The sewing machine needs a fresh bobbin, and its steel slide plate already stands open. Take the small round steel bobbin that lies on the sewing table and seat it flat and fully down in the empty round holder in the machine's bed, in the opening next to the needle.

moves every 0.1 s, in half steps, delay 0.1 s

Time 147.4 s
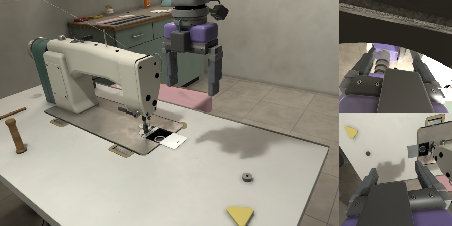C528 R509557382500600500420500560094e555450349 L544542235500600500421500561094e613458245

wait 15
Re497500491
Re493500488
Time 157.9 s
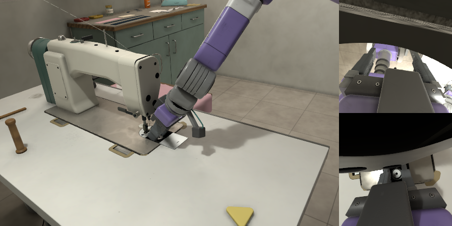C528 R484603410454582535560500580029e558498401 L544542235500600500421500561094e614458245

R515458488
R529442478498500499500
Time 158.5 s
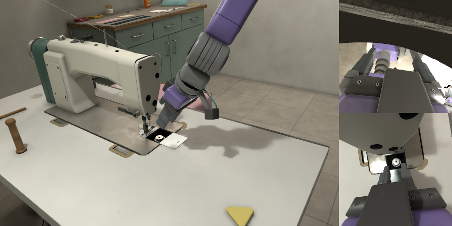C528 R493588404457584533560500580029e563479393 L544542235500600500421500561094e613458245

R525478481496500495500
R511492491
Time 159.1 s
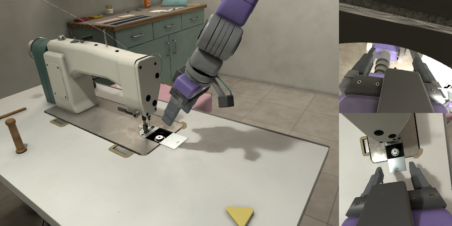C528 R499582399460586530560500580066e565470386 L544542235500600500421500561094e613458245

hold
hold
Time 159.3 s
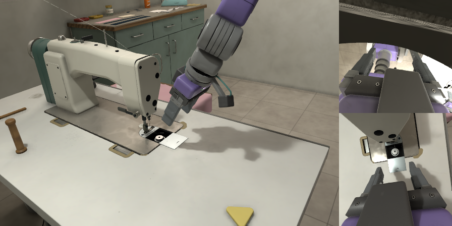C528 R499582399460586530560500580066e565470386 L544542235500600500421500561094e613458245

hold
hold
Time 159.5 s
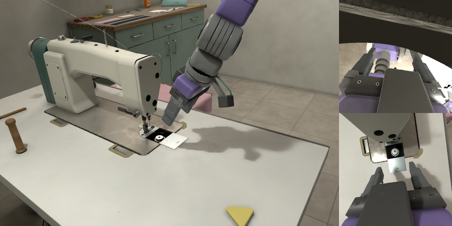C528 R499582399460587530560500580066e565470386 L544542235500600500421500561094e613458245

hold
hold
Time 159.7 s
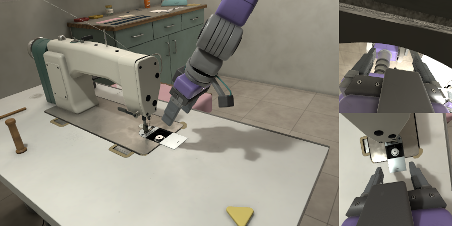C528 R499582399460586530560500580066e565470386 L544542235500600500421500561094e613458245

done
